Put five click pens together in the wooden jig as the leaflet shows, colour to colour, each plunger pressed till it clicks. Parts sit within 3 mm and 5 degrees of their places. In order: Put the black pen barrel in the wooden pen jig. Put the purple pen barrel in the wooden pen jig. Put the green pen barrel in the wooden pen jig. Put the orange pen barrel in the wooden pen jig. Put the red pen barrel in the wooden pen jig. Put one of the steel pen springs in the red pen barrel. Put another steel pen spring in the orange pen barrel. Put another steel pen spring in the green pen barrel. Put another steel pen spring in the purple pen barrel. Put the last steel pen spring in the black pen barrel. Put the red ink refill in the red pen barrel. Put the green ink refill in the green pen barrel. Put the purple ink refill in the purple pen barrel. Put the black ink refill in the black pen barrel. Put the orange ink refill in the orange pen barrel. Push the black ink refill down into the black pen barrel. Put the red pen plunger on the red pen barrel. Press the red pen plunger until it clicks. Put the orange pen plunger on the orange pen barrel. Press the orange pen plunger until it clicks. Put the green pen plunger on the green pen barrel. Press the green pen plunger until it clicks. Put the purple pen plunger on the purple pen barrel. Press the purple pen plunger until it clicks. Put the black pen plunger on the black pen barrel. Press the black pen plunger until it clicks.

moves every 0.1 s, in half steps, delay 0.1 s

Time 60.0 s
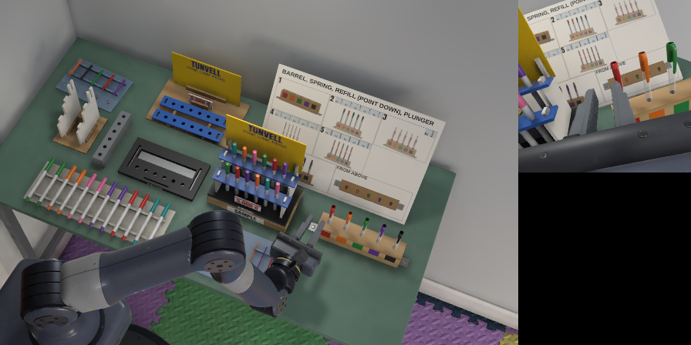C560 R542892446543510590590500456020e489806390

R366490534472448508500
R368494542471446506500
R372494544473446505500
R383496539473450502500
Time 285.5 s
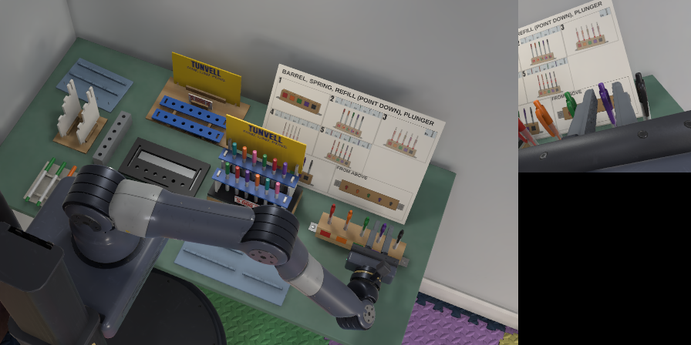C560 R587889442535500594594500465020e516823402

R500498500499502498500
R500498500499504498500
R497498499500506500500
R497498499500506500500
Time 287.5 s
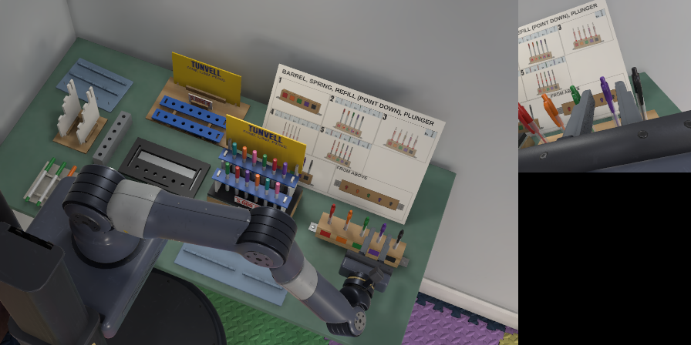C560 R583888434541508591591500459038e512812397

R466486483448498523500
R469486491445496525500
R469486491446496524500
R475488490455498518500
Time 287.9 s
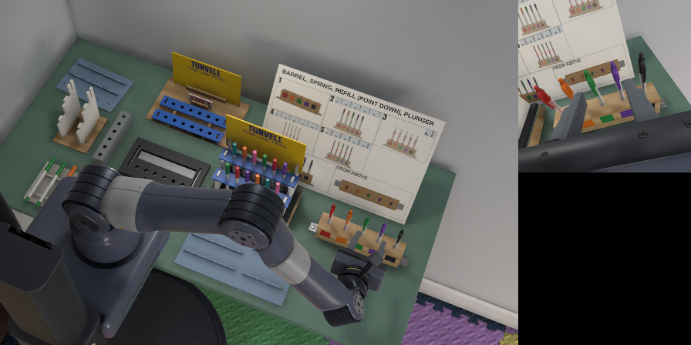C560 R576885430534548581592500461050e504790401

R481490493468498513500
R491494496483498506500
hold
R498498501498500501500
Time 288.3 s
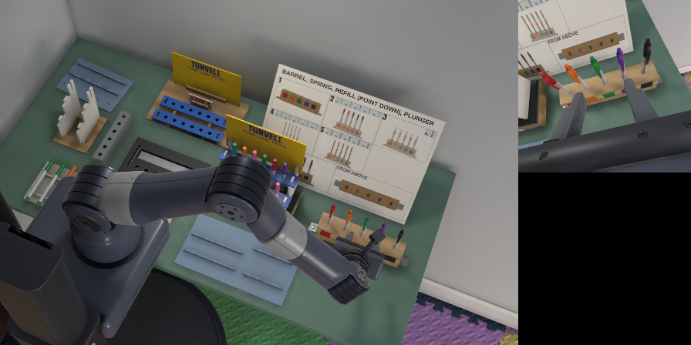C560 R572884429529565570592500462050e500784405

hold
hold
R498500501
hold
R498500501
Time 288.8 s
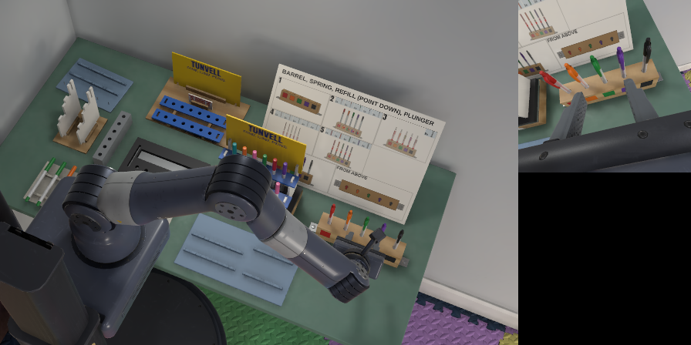C560 R572884429529566570592500462050e500784405

R497500502
hold
R499500503
hold
hold
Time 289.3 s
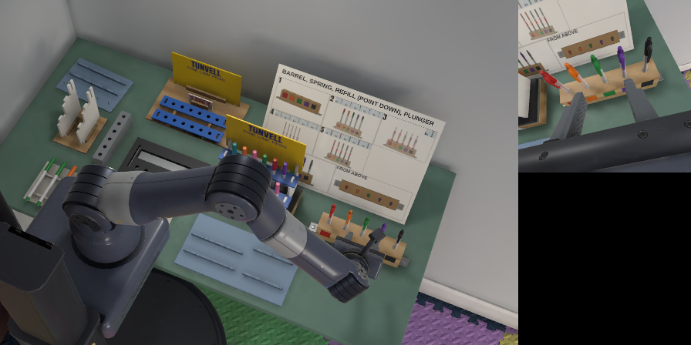C560 R572884429529566570592500462050e500784405

hold
hold
hold
hold
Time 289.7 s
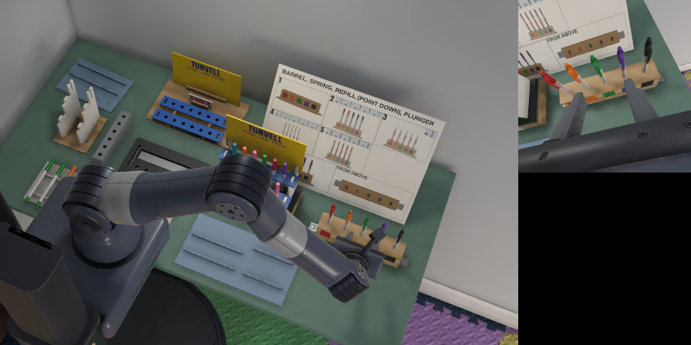C560 R572884429529566570592500462050e500784405

hold
hold
hold
hold
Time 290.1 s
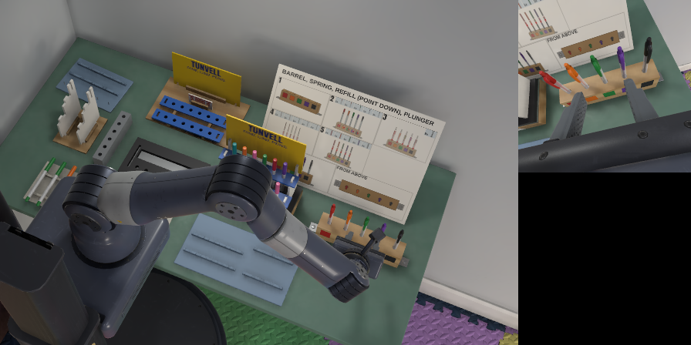C560 R572884429529566570592500462050e500784405

done
